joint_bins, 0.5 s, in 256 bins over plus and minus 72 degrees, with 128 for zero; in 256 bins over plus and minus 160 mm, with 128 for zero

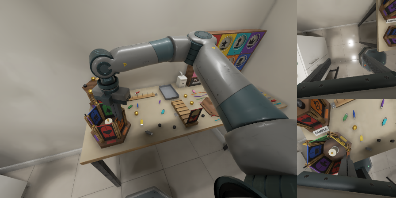R joints 103 14 -90 114 -78 88 -51, 466 26 136, 0 0 -100, -50 -87 0, 1. L joints -7 118 19 101 119 -94 18, 458 536 295, 0 0 -100, 0 -100 0, 128. Torso joints 595. Base. Head -16 42. Camera 135 -21 527, 71 -21 -67, -27 -96 0

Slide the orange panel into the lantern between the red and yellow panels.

128 128 128 128 128 128 128 26 128 128 128 128 128 128 128 255 128 128 128 128 128 128
